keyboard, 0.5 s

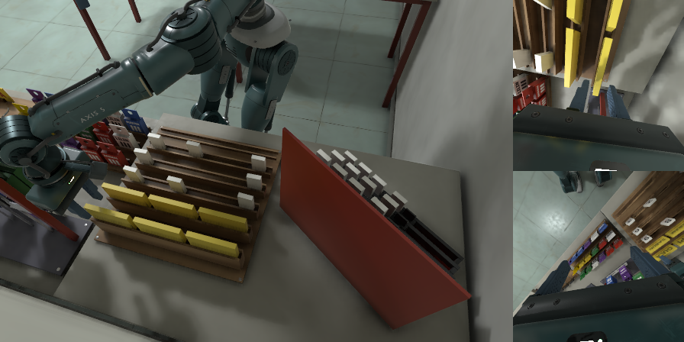R -390 320 655, 0 100 0, 65 0 -76, 110. L -364 564 298, 1 100 1, -30 1 -96, 34. Base. Camera 695, -4 84 55, 100 4 0

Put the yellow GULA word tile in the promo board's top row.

L> f7
